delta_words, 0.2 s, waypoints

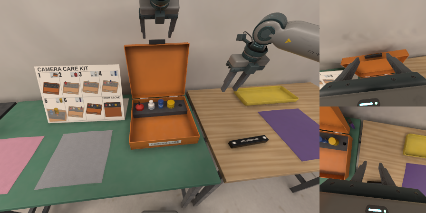R 326 351 490, -2 98 20, 99 0 10, 47. L -13 162 638, -7 74 66, 99 0 10, 104. Base. Head 0 44. Camera 561, 0 69 72, 100 0 0

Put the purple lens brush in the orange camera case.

R right 0 L left 1 down 12 away 12 tipaway 0 close 3 B500500500 E499499
